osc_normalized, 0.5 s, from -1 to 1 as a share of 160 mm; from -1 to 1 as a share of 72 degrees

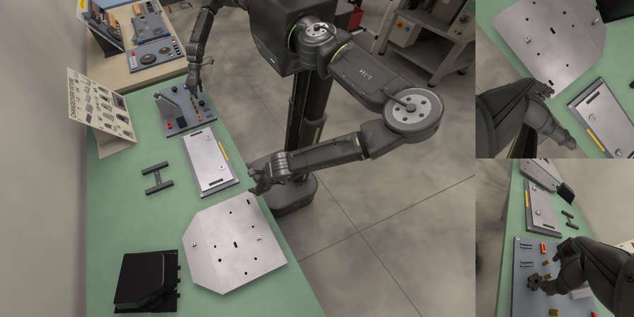R 379 -256 982, 0 0 -100, 64 77 1, 27, tips 13 11 104, 13 65 105, 5 37 62, -8 33 56, -18 33 50. L 351 330 1022, 23 -84 -48, -17 -52 83, 81, tips 13 11 103, 17 -89 104, 3 -90 105, -11 -90 102, -24 -88 86. Base. Camera 469 699 1701, -13 -56 -82, -92 38 -11

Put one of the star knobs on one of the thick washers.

[-0.001, -0.016, -0.121, 0.000, 0.000, 0.000, 0.32, 0.000, 0.000, 0.000, 0.000, 0.000, 0.000, 0.000, 0.000, 0.000, 0.000, 0.000, 0.000, 0.000, 0.000, 0.000, 0.003, -0.001, -0.001, 0.000, 0.000, 0.000, -1.00, 0.000, 0.000, 0.000, 0.000, 0.000, 0.000, 0.000, 0.000, 0.000, 0.000, 0.000, 0.000, 0.000, 0.000, 0.000, 0.000, 0.000, 0.000]
